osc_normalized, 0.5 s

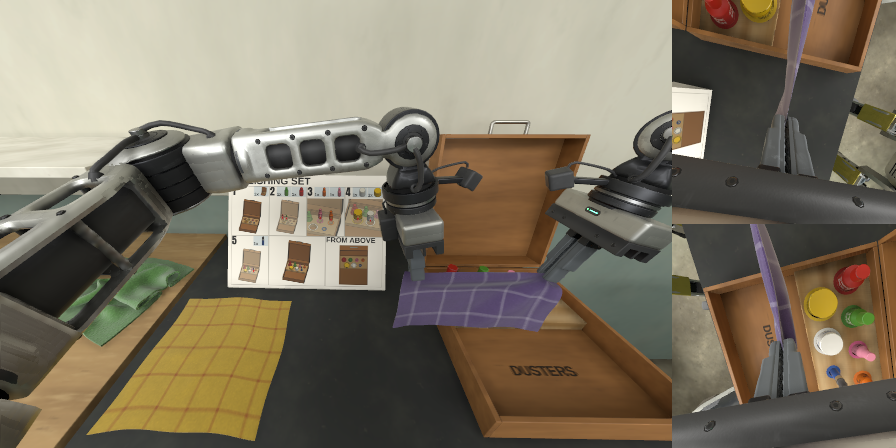R 476 -243 206, -6 24 -97, 97 23 0, 2. L 425 -34 206, 5 -23 -97, -98 -22 1, 2. Base. Head 15 30. Camera 127 23 453, 84 22 -50, 25 -97 0

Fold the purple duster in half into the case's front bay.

[0.209, -0.613, -0.011, 0.000, -0.012, 0.015, 0.99, 0.202, -0.612, -0.013, 0.001, 0.003, 0.025, 0.99, 0.000, 0.000, 0.000, 0.000, 0.000]
